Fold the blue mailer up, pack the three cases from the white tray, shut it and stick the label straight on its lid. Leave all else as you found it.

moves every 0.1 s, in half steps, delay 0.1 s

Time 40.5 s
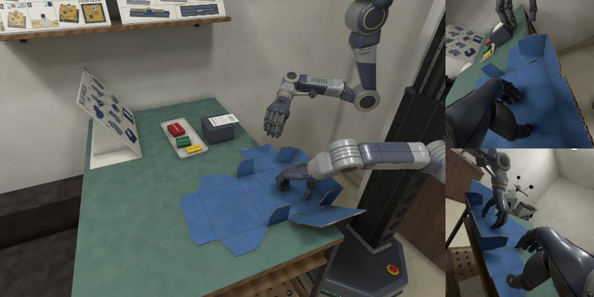C535 R550626453481588457466453419060t515509624i521584625m504584625r488585622l472587609e639604482 L556643393499600500566501425054t515487624i520418626m504419625r488418622l473416609e645606379

R492564543485480505500 Li501495500
R495566522490484501500
R495566507493488501500 Lm499494501
R488550492496494501500 Li501496500
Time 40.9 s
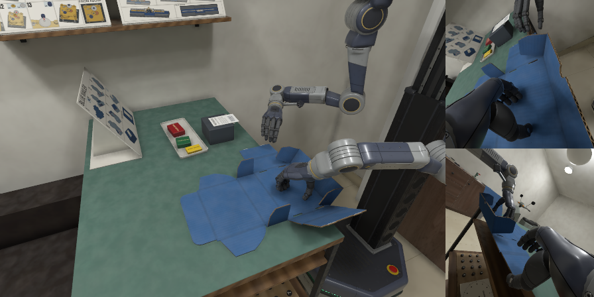C535 R549640462484582444479442421060t515509624i521584625m504584625r488585622l472587609e627606480 L555643393499600500566500425054t515488624i521418625m504419625r488418622l473416609e645606379

R477524480
R471508472
R468504469 Lt498505500
R477480473
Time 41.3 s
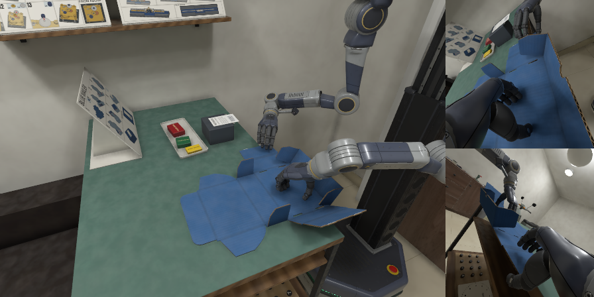C535 R544645457485581443481441422060t515509624i521584625m504584625r488585622l472587609e622607480 L555643393500600500566500425054t515488624i521418625m504419625r488418622l473416609e645606379

R490442477
R500418476
R506414474 Lt498504500i501496501m499494502
R511418467
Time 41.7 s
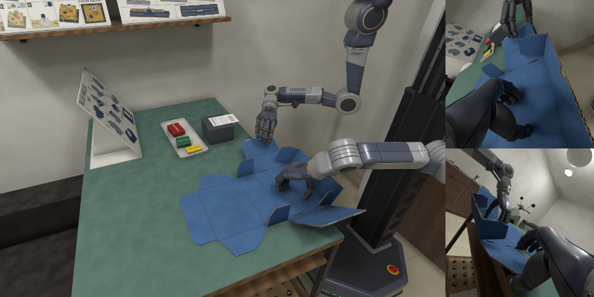C535 R542632452485581443481441421061t515509624i521584625m504584625r488585622l472587609e623607481 L555643393499600500566500425055t515488624i521418625m504419625r488418622l473416609e645606379

R515424456 Lm499494502
R518432445
R520442438t501502500
R524454430 Li501497500
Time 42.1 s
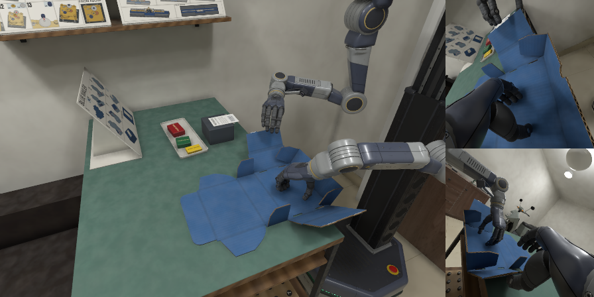C535 R546616442485581444481442421061t514508624i521584625m504584625r488585622l472587609e627606482 L555643393499600500566501425054t515488624i521418626m504419625r488418622l473416609e645606379

R527466424
R525478428
R520492441t501503501 Lt497504501
R518500450
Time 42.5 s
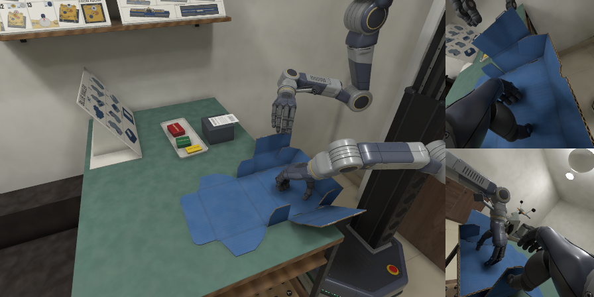C535 R552609427485581443481442421061t515508624i521584625m504584625r488585622l472587609e632605484 L555643393499600500566500425055t515488624i521418625m504419625r488418622l473416609e645606379

R515502456 Lm499493502
R511478470 L507530499
R505440488t501502500
R502442499 Lt499498499i500501500m500499500
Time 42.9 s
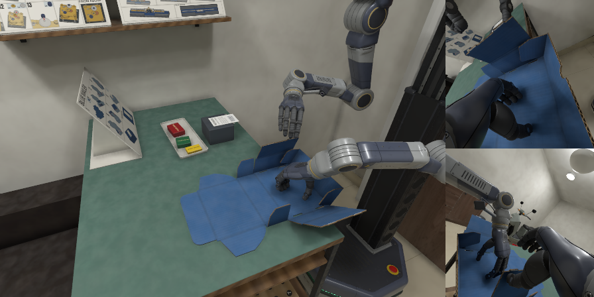C535 R555605419485581443481441421059t515510625i521584625m504584625r488585622l472587609e634605486 L555643393500600499566500425054t515488625i521418625m504419625r488418622l473416609e645606379

R498474501 Lt500493499i500504500m500502500
R497496500t500499499 Lt501488499i500507500m500503500
hold
Lt500492499i500505500m500502500
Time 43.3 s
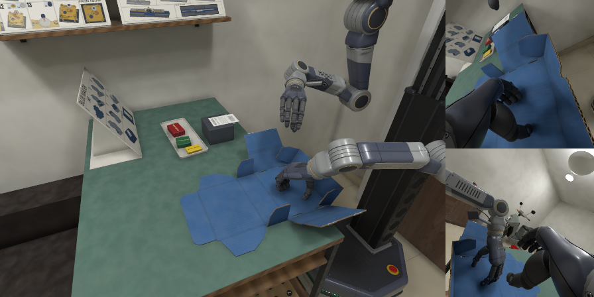C535 R555599419485581443480441421059t515511625i521584625m504584625r488585622l472587609e631606486 L555643393500600500566500425054t515488624i521418625m504419625r488418622l473416609e645606379

Rt500499500 Lt500494500i500504500m500501500
Lt500495500i500503500
R477508498510492499500t500509500i500491500m500492500r500492500l500491500 Lt500496500i500502500
R436522497526478499500t500512500i500488500m500488500r500488500l500488500 Lt500497500m500500501
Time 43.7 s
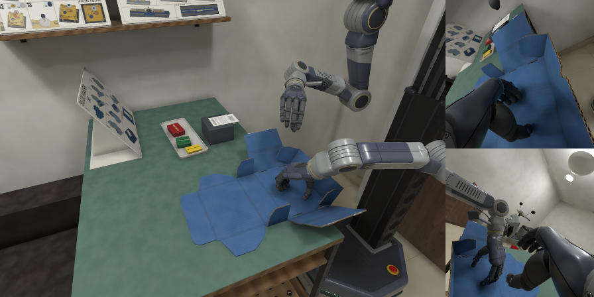C535 R555600419486581444481442421060t515510624i521584625m504584625r488585622l472587609e631606486 L555643393500600500566500425054t515488624i521418625m504420625r488418622l473416609e645606379

R407530496538470499500t500512500i500488500m500488500r500488500l500488500 Lt500498500
R395532495546466498500t500510500i500489500m500488500r500488500l500490500 Li500502500
R397534493546464498500t500507500i500495500m500495500r500495500l500495500 Lm500499500
R404532493541462499500t500502500i500495500m500495500r500495500l500496500
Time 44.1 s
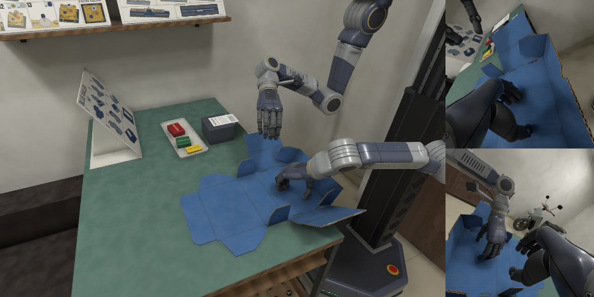C535 R538606419496593464498464407034t515522624i521571625m504571625r488572622l472573609e601605477 L555643394500600500566500425055t515489624i521419625m504420625r488418622l473416609e645606379

R418536491537460500500t500503500 Lt500498500
R436542487531456500500t500505498i500496499m500497499 Lt500497500
R450548482523452499500t500502500i500499500m500499500
R464552483516456497500t500507498i500496499m500498499 Lt500496500
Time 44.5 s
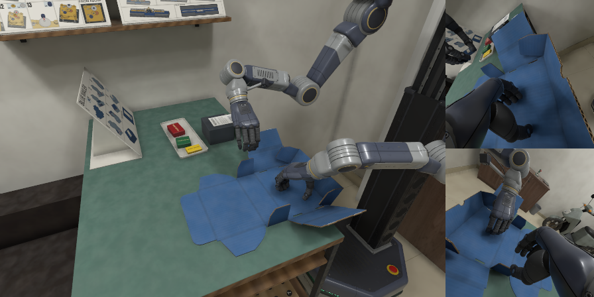C535 R519616418504600494533493406022t516528624i521565625m504566625r488567622l472569609e574591471 L555644394500600500566500425055t515489624i521419625m504420624r488418622l473416609e644606379

R475558487511466498500t499497501i500502501m500501501
R488562492504480499500t499498500i500501500
R497560497t500497501 L509528498
R500550500500500500500
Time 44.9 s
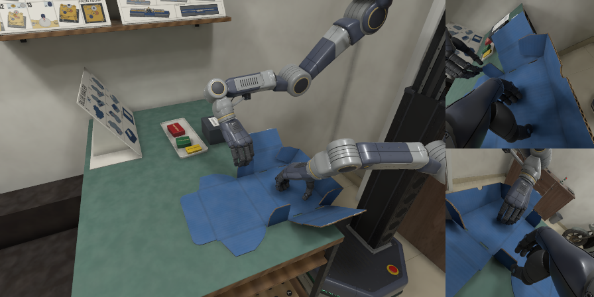C535 R514629416507600502553498415023t515528624i521566625m504566626r488567622l472569609e562579466 L555644393500600500566500424055t515489624i521418625m504420624r488418622l473416609e645606379

R500534500
R499516498
hold
hold
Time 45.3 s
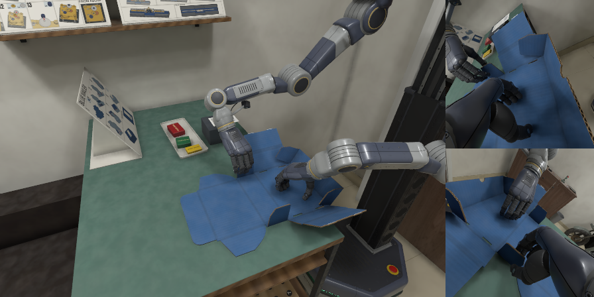C535 R514635416507600502553498415024t515528624i521566625m504567626r488567622l472569609e562579465 L555644393500600500566500425055t515489624i521418625m504420624r488418622l473416609e645606379

hold
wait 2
R503500500
hold
hold
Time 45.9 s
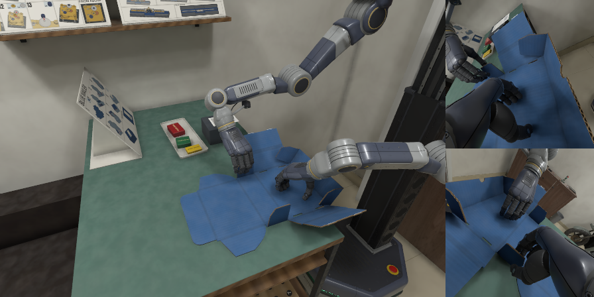C535 R515635416507600502553498415024t515528624i521566625m504567626r488567622l472569609e562579465 L555644393500600500566500424055t515489624i521418625m504420624r488418622l473416609e644606379

Rm500498499r500499500l500499500
Rt500504500i500496500m500494499r500495500l500495500
hold
Rt500504500m500496500r500494500l501494500
Rt500504500i500496500m500496500r500494500l501494500
Ri500496500m500496500r500494500l500495500
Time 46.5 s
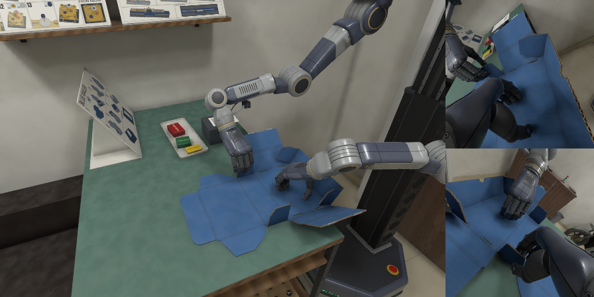C535 R515635416507600502553498415015t515531624i521562625m504561625r488562622l472564609e562579465 L555644393500600500566500424055t515489624i521418625m504420624r488418622l473416609e644606379

Rt500504500i500496500m500496500r500494500l500495500
Rt500504500i500496500m500496500r500494500l500495500
Rt500504500i500496500m500496500r500494500l500495500
Rt499504500i500496500m500496500l500495500
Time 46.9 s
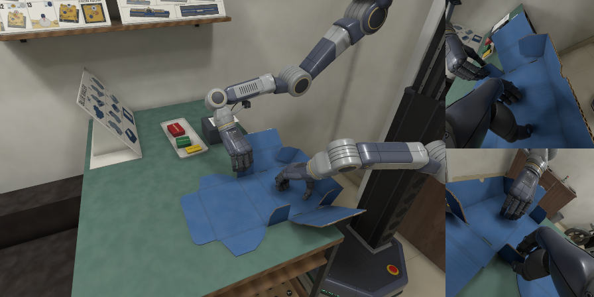C535 R515635416507600502553498415007t516535624i521558625m504557625r488555622l472558609e562579465 L555644393500600500566500424055t515489624i521418625m504420624r488418622l473416609e644606379

Rt499504500i500495500m500496500
Rt500504500i500495500m500496500
Rt500503499i500498499m500501500r500499500l500498500
Rt501509497i500497498m500500499
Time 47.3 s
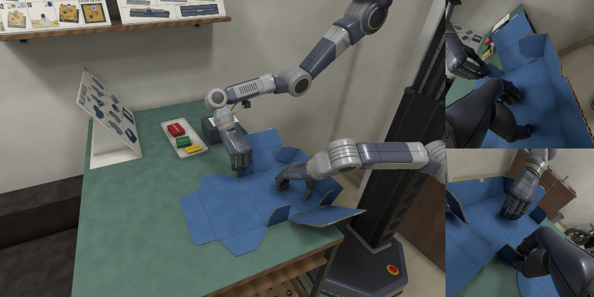C535 R515635416507600502553498415000t515538625i521554626m504552625r488551622l472553609e562579465 L555644393500600500566500424055t515489624i521418625m504420624r488418622l473416609e644606379

Rt501513495i500495497m500499499
R507496502500500503500
R521486506498500504500i499492497m500497499r500498500l500499500
R530484511493500511500i499491497m500496498
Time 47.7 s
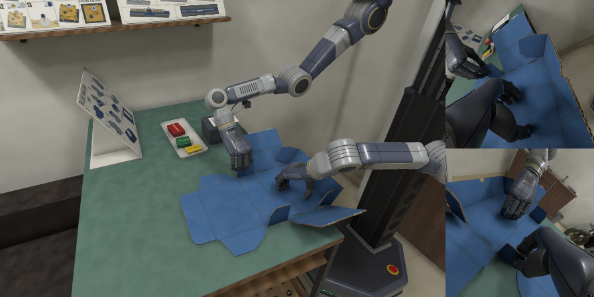C535 R515635416506600502552498415000t515540624i521555625m504553625r488550622l472552609e563581466 L555644393500600500566500424055t516489624i521418625m504420624r488418622l473416609e644606379

R536486514485500523500
R540490516481498530500t502511496
R543496516479498534500
R544502515479502534500
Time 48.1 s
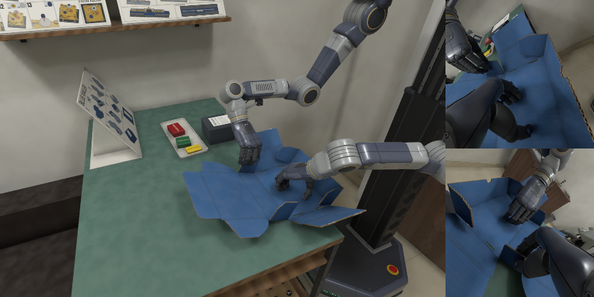C535 R521631418490599492553498415000t514539624i521554625m504552625r488548622l472551609e577594472 L555644394500600500565500424055t516489624i521418624m504420624r488418622l473416609e645606379

R546508513480506533500t504512496m500498500r500499499
R545514509485512529500
R544520505490520522500
R538524502493526511500
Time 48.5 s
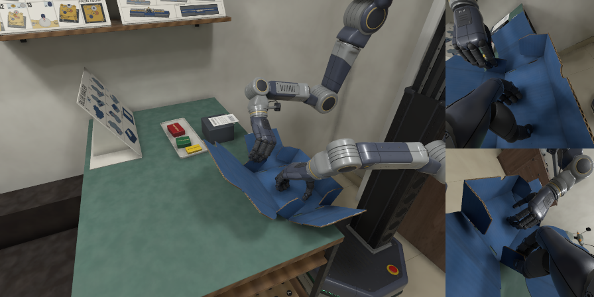C535 R528631420466592479550499413000t514539624i521554625m504552625r487549622l472551609e598604479 L555644394500600500566500424055t515489624i521418624m504420624r488418622l473416609e644606379

R536528498497528503500t505513496i500494498r501497498
R529530497500526500500
R519530494501522502500
R509528495500520503500
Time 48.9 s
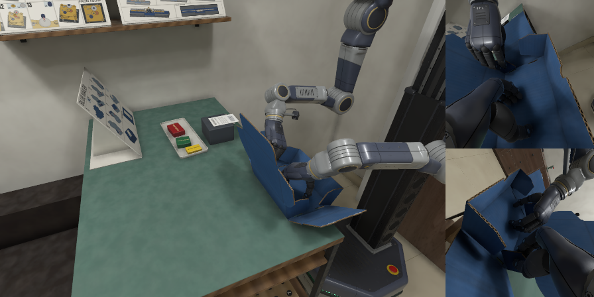C535 R536635420455588484531499405000t515540624i521554625m504552625r487550622l472551609e614607482 L555644393500600500566500424055t515489624i521418625m504420624r488418622l473416609e644606379

R505528493500518503500
R502524496500512503500
Rt501511496i499492497m500497498r500499500
hold
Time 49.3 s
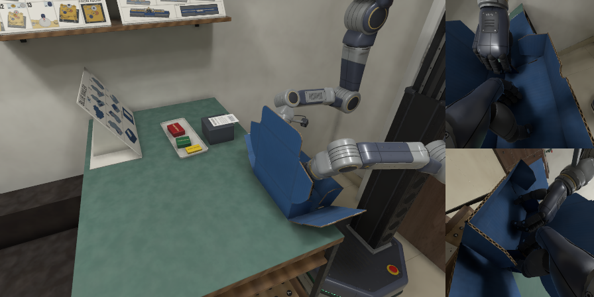C535 R537638419450586489519499402000t516540624i521554626m504552625r487549621l472551609e621607484 L555644393500600500566500425055t515488624i521418625m504419624r488418622l473416609e644606379

hold
R494510500t503521491i499487494m501495497r501496498 L503518485500500497500
R493506498t505534482i499480490m501491495r501494497 L498508470502500499500
R493502498t506539477i499477488m501489494 L493498461
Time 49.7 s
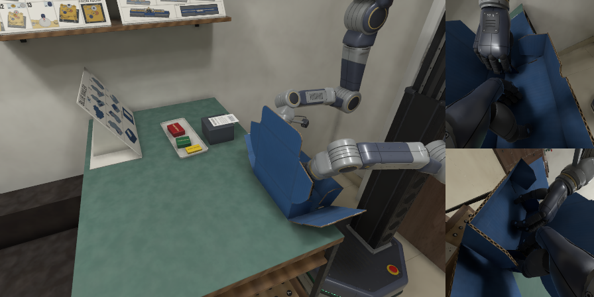C535 R537638419450586489518499402000t516541624i521554625m504552625r487549622l472551609e621607484 L556644393500600500565500424054t516487624i521417625m504418624r488418622l473416609e644606379

R490498498502502499500t505538477i499476488 L490488464501502502500t498502501
R486498493500504500500i499475487 L485486473
R484500490500504500500m501489494r502495498 L479492481501504502500t499503500i500499500
R479502484500506500500t504536478 L470498481500506500500
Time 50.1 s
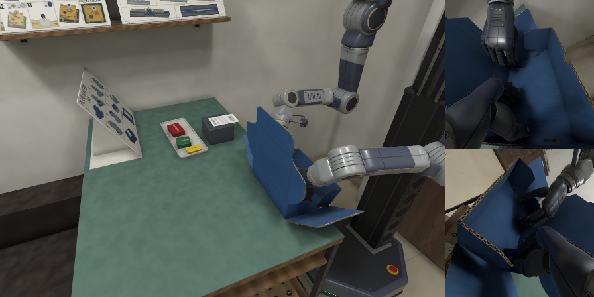C535 R535637418451587490517499402000t517543623i521555626m504551625r487548621l472551609e619607483 L553642385500600501565501424052t516486625i521420625m504419625r488418622l473416609e641605377

R481504487500506500500 L479498484500506500500
L492498494
Ll499500500
R503498500t502536478i498474486
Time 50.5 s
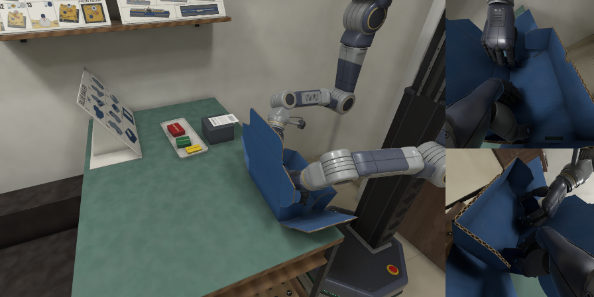C535 R532637416451587492514499401000t518543623i521555626m502551624r488547621l472551609e615607482 L548642383500600501562501421054t515488624i521419625m504419625r488418622l473416609e636603375

hold
hold
Rt501536478m503489493
hold
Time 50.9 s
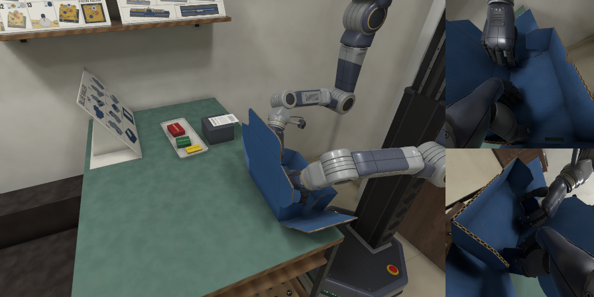C535 R532637416451587492514499401000t518543623i521555626m502551624r488547621l472551609e615607482 L548642383500600501562501421054t515488624i521419625m504419625r488418622l472416609e636603375

hold
R499504498501502502500 L496502495500502500500
R495510494501506502500 L488506489497504500500
R481512484501510502500 L472504479497508500500
R468510475501512502500 L456502470497512500500
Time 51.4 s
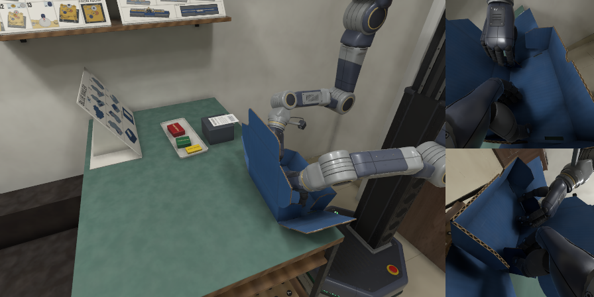C535 R531637415451587494512499401000t518543623i520555626m503550624r488547621l472551609e615607482 L547642382500600501561501420054t515488624i521419625m504419625r488418622l472416609e634602374

R467508473501510502500t500535479i499472485r500498499 L453500469500510500500
R473508478500508500500 L462498474500508500500
R485508489500506500500 L490466488
R497506497 L520420502500498500500
